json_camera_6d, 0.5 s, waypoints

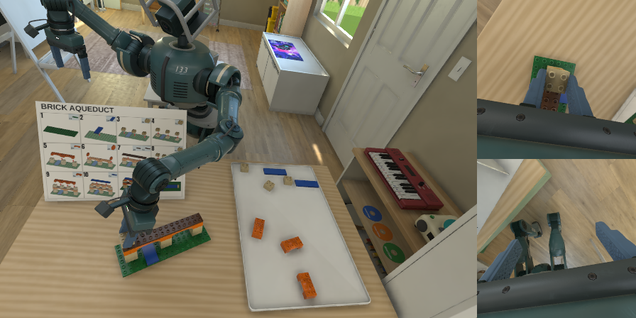R -560 -304 879, -17 73 66, -89 -40 22, 110. L -281 194 650, -46 76 46, -49 -65 59, 30. Base. Camera 1526, 17 -73 -66
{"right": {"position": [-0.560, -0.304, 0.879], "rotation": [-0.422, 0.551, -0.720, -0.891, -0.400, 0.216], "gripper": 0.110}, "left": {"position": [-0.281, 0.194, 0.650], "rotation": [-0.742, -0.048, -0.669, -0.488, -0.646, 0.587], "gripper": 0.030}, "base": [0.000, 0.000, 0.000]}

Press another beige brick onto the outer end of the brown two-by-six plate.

{"right": {"position": [-0.560, -0.304, 0.879], "rotation": [-0.422, 0.551, -0.720, -0.891, -0.400, 0.216], "gripper": 0.110}, "left": {"position": [-0.279, 0.196, 0.652], "rotation": [-0.742, -0.050, -0.669, -0.487, -0.645, 0.589], "gripper": 0.000}, "base": [0.000, 0.000, 0.000]}
